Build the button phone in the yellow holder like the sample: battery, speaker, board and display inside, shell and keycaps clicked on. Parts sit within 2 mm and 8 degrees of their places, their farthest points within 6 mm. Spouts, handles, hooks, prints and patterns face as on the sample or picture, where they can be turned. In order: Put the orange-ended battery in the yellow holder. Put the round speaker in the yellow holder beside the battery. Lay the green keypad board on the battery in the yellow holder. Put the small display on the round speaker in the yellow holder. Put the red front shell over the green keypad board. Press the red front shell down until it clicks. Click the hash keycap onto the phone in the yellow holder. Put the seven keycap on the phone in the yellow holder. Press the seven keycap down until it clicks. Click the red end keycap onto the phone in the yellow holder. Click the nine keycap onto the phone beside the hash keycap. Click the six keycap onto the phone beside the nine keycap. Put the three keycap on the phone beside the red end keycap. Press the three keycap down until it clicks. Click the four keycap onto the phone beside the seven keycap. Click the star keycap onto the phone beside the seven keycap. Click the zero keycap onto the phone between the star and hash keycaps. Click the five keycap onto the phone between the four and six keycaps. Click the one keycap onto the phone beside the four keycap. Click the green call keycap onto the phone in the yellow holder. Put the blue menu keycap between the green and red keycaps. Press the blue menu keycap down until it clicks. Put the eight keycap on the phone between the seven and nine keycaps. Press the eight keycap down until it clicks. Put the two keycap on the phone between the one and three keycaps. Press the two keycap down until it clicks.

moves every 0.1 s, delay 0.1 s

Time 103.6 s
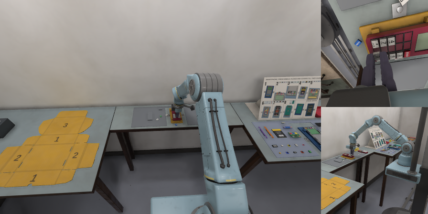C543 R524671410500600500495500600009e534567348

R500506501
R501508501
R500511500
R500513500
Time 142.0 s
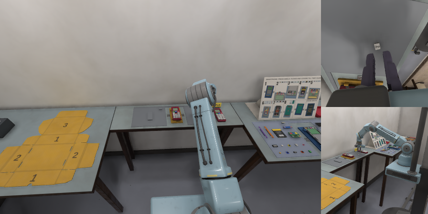C543 R569673419500600500539500408015e534583356

R500509500
R500516501
R501516501
R500512500
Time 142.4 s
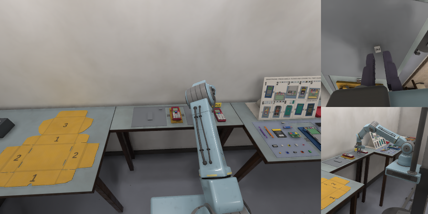C543 R569677419500600500539500408015e535585356

R500507500
R500504500500500500495
R500502499
R501501498
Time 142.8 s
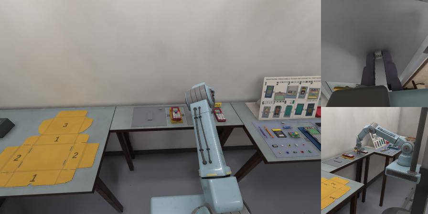C543 R569680419500600500539500408013e535588357

R501501499500500500497
hold
hold
R500495500
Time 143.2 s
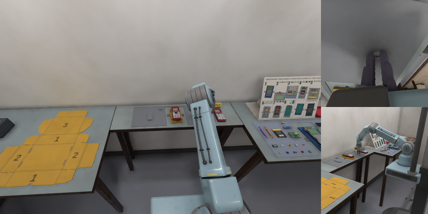C543 R569680419500600500539500408010e535587357

R499489500500498500500
R496485500500492500500
R491484500500485500500
R484484501500473500500e494485494
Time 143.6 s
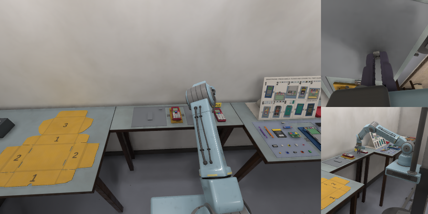C543 R568676419500600500544500410009e535584356

R478484501500462500500e494484494
R474486501500455500500
R473487500500452500500
R472491500500451500500
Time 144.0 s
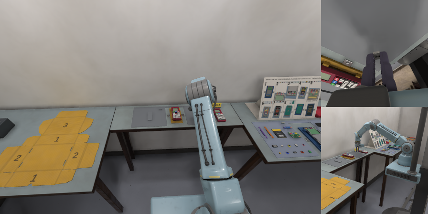C543 R559670419500600500583500444009e533578353

R472494501500450500500
R472498501500450500500
R472500501500451500500
R472503500500451500500
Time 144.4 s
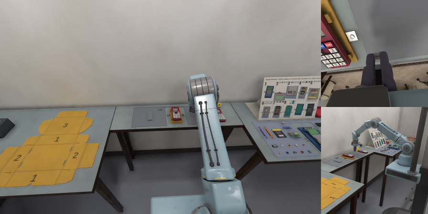C543 R547667419500600500599500515009e533573351

R472503501500451500500
R472503500500451500500
R473504500500452500500e497503501
R474504500500453500500e497503501
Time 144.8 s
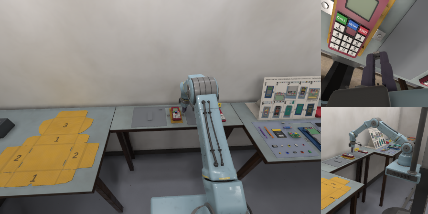C543 R535668420500600500563499578009e533573351

R476504501500457500500e498504502
R482503501500467501500
R488502501500479501500
R495500500500490500500
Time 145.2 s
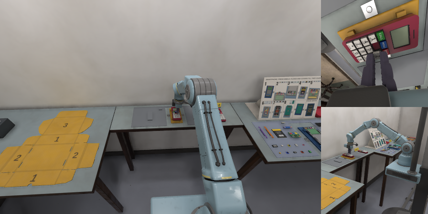C543 R525670420500600500505500600009e532574352

R498500500
hold
hold
R501503500
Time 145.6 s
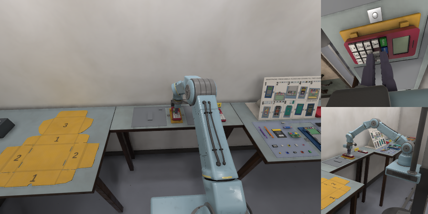C543 R524670420500600500496500600009e532575352

R501507500
R501507500
R500504500
R500502500
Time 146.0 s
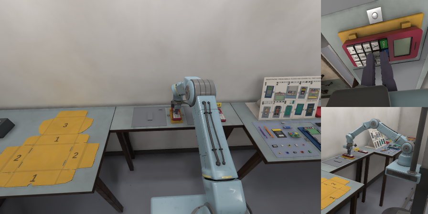C543 R524672420500600500496500600009e532576352

R500502500500500500505
hold
hold
hold
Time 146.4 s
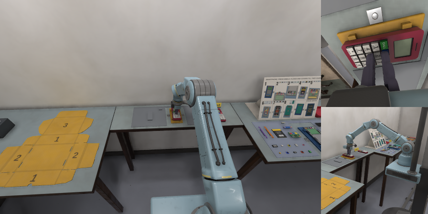C543 R524673420500600500496500600015e532576353

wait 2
R500497499
R500495499
R500495503502500500500
R499498507504500500500
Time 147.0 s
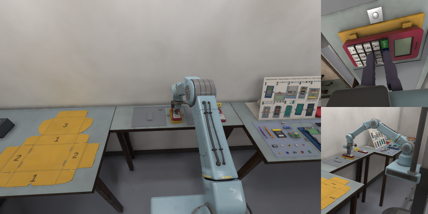C543 R524672420500600500496500600015e532575352

R499501507
R500504505502499500500
R500510502
R500515500
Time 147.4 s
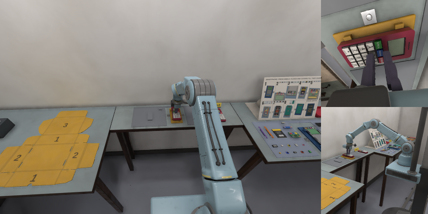C543 R524672422500600504496496600015e532576352

R500519500
R500523499
R500523499
hold
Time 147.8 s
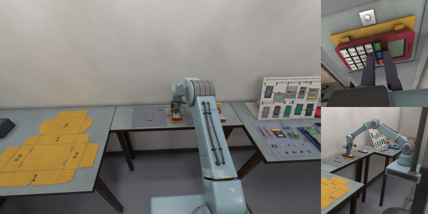C543 R524673424500600506495494600015e532577354

hold
R500511500
R500499499
R500485499
R500472499500500500521
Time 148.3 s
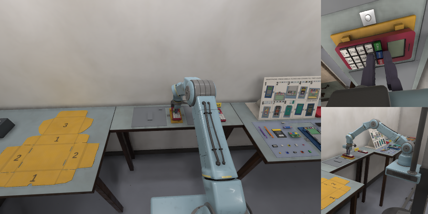C543 R524672422500600504495496600015e532576352

R505466498
R512469497
R521479494499500500500
R527490492498500500500
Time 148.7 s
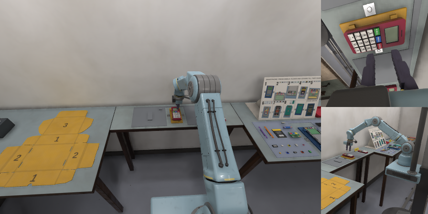C543 R526660422500600505495495600035e534568349

R524499493
R516501496
R507501498
R503501499
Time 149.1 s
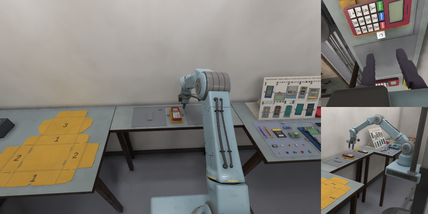C543 R536658419500600503495497600036e540565347

hold
hold
hold
hold
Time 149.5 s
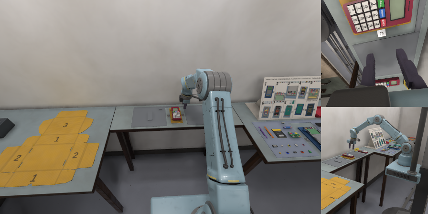C543 R537658419500600503495497600036e540565347

hold
hold
hold
hold
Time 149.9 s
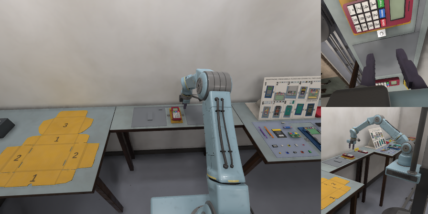C543 R537658419500600503495497600036e540565347

hold
hold
hold
hold
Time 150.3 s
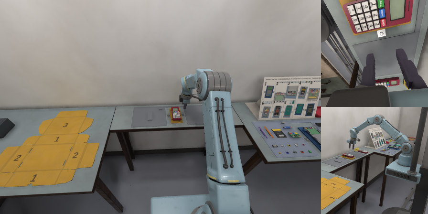C543 R537658419500600503495497600036e540565347

done
